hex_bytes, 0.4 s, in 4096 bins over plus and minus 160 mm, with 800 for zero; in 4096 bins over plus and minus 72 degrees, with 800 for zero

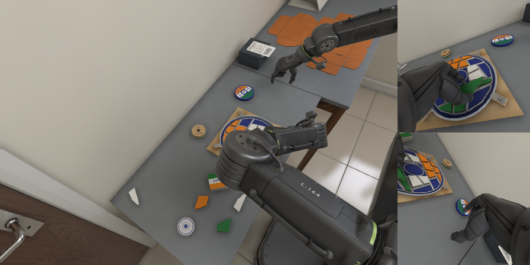R 265 642 646, 0 100 0, -99 0 12, 37, tips 12 5 105, 13 73 105, 5 37 62, -8 34 55, -18 33 50. L 199 706 433, 11 94 32, 94 1 -35, 13, tips 13 -20 104, 13 -55 106, 5 -37 60, -8 -34 53, -18 -33 49. Base. Camera 757, -8 83 55, 100 9 0

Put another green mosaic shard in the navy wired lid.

8008008008008008008AB80080080080080080080080080080080080080080080080384187D7FA800802FFF800800800800800800800800800800800800800800800800800800
